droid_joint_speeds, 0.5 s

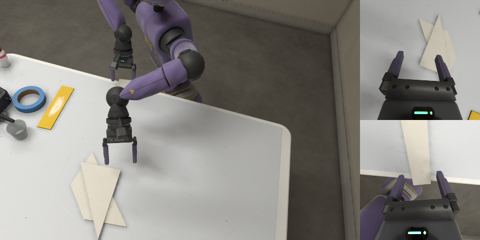R joints 151 3 -118 131 -85 35 -114, 273 68 43, 19 28 -94, 83 -55 0, 68. L joints -12 130 11 100 75 -68 -78, 429 427 117, 28 65 -71, 92 -40 0, 68. Torso joints 154. Camera 536 824 873, -35 -47 -81, -86 49 9

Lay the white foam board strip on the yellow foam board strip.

[-0.08, -0.10, -0.11, 0.02, -0.33, -0.08, 0.28, 0.00, 0.00, 0.00, 0.00, -0.01, 0.00, 0.00, 0.00, 0.00, 0.000]
